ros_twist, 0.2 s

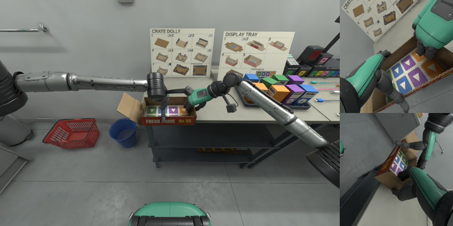R 546 -112 31, 26 3 -97, -2 100 3, 5, tips 16 39 123, 23 59 124, 6 58 124, -11 43 57, -22 42 51. L 538 24 46, -2 0 -100, -100 3 2, 96, tips 15 34 109, 21 -128 109, 4 -127 111, -13 -124 110, -28 -117 92. Base. Head 0 38. Camera 157 0 437, 67 0 -74, 0 -100 0

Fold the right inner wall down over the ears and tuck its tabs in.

right_twist: {linear: {x: 0.000, y: 0.000, z: 0.000}, angular: {x: -0.12, y: 0.03, z: -0.03}}
right_gripper: {position: 0.000}
right_thumb: {thumb_x: -0.009, thumb_y: -0.050, thumb_z: 0.034}
right_index: {index_x: 0.000, index_y: 0.017, index_z: 0.007}
right_middle: {middle_x: 0.001, middle_y: 0.019, middle_z: 0.012}
right_ring: {ring_x: 0.000, ring_y: 0.000, ring_z: 0.000}
right_little: {little_x: 0.000, little_y: 0.000, little_z: 0.000}
left_twist: {linear: {x: 0.000, y: 0.000, z: 0.000}, angular: {x: 0.00, y: 0.00, z: 0.00}}
left_gripper: {position: 0.096}
left_thumb: {thumb_x: 0.000, thumb_y: 0.000, thumb_z: 0.000}
left_index: {index_x: 0.000, index_y: 0.000, index_z: 0.000}
left_middle: {middle_x: 0.000, middle_y: 0.000, middle_z: 0.000}
left_ring: {ring_x: 0.000, ring_y: 0.000, ring_z: 0.000}
left_little: {little_x: 0.000, little_y: 0.000, little_z: 0.000}
cmd_vel: {linear: {x: 0.000, y: 0.000}, angular: {z: 0.00}}
head: {pan: 0.00, tilt: 0.00}
